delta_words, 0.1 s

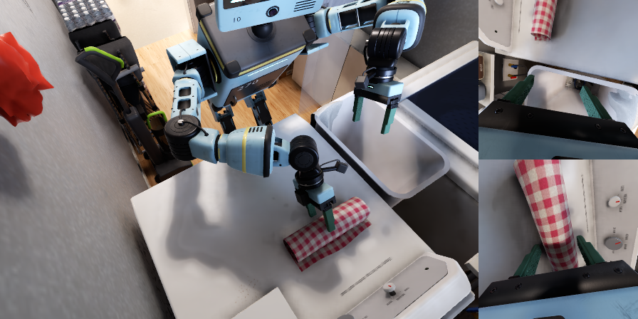R 184 708 237, 29 80 -52, 38 -59 -71, 70. L 338 600 478, 2 89 -46, -43 42 80, 90. Base. Camera 776, -5 85 52, 100 6 0

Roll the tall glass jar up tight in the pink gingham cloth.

R right 1 down 12 near 2 tipnear 4 tipright 2 L right 0 B500500500
